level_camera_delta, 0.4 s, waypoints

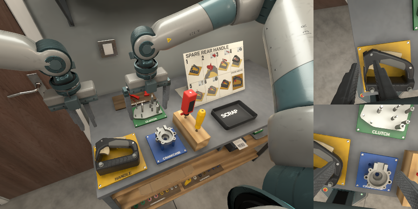R -31 409 387, 0 100 0, 91 0 41, 128. L -248 419 324, -1 100 1, 92 0 40, 31. Base. Head -24 44. Camera 595, 0 70 72, 100 0 0

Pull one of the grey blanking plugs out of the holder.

R500500500 L542526404499501499501 B500500500
